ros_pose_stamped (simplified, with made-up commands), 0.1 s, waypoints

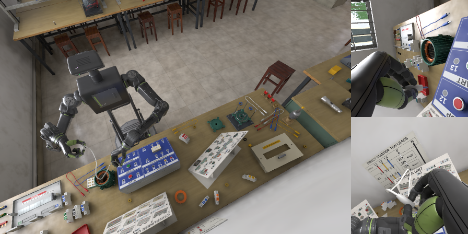R 477 -167 1228, 33 88 -33, 94 -33 4, 0, tips 19 35 107, 19 55 107, 7 45 63, -10 43 56, -22 42 51. L 555 -71 1040, 62 -36 -70, 57 82 8, 3, tips 15 -39 124, 21 -57 125, 4 -57 126, -12 -51 122, -28 -54 109. Base. Camera 950 167 2018, -48 19 -86, 43 90 -4
right_pose: {position: {x: 0.4773, y: -0.1673, z: 1.2282}, orientation: {x: -0.660, y: -0.481, z: -0.482, w: 0.318}}
right_gripper: {position: 0.0001}
right_thumb: {thumb_x: 0.0194, thumb_y: 0.0349, thumb_z: 0.1066}
right_index: {index_x: 0.0188, index_y: 0.0552, index_z: 0.1072}
right_middle: {middle_x: 0.0065, middle_y: 0.0448, middle_z: 0.0628}
right_ring: {ring_x: -0.0103, ring_y: 0.0430, ring_z: 0.0563}
right_little: {little_x: -0.0219, little_y: 0.0416, little_z: 0.0511}
left_pose: {position: {x: 0.5545, y: -0.0708, z: 1.0400}, orientation: {x: 0.289, y: 0.874, z: -0.082, w: 0.381}}
left_gripper: {position: 0.0029}
left_thumb: {thumb_x: 0.0151, thumb_y: -0.0391, thumb_z: 0.1239}
left_index: {index_x: 0.0212, index_y: -0.0571, index_z: 0.1253}
left_middle: {middle_x: 0.0041, middle_y: -0.0569, middle_z: 0.1260}
left_ring: {ring_x: -0.0125, ring_y: -0.0514, ring_z: 0.1218}
left_little: {little_x: -0.0280, little_y: -0.0538, little_z: 0.1092}
base: {forward: 0.0000, left: 0.0000, turn_left: 0.000}

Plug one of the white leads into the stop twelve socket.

right_pose: {position: {x: 0.4566, y: -0.2306, z: 1.1012}, orientation: {x: -0.629, y: -0.560, z: -0.422, w: 0.335}}
right_gripper: {position: 0.0003}
right_thumb: {thumb_x: 0.0202, thumb_y: 0.0458, thumb_z: 0.1009}
right_index: {index_x: 0.0207, index_y: 0.0452, index_z: 0.1016}
right_middle: {middle_x: 0.0065, middle_y: 0.0441, middle_z: 0.0633}
right_ring: {ring_x: -0.0106, ring_y: 0.0423, ring_z: 0.0559}
right_little: {little_x: -0.0212, little_y: 0.0408, little_z: 0.0519}
left_pose: {position: {x: 0.5852, y: -0.1012, z: 1.0029}, orientation: {x: 0.291, y: 0.851, z: -0.057, w: 0.434}}
left_gripper: {position: 0.0000}
left_thumb: {thumb_x: 0.0161, thumb_y: -0.0523, thumb_z: 0.1190}
left_index: {index_x: 0.0201, index_y: -0.0488, index_z: 0.1219}
left_middle: {middle_x: 0.0041, middle_y: -0.0519, middle_z: 0.1230}
left_little: {little_x: -0.0280, little_y: -0.0538, little_z: 0.1093}
base: {forward: 0.0001, left: 0.0009, turn_left: -0.001}
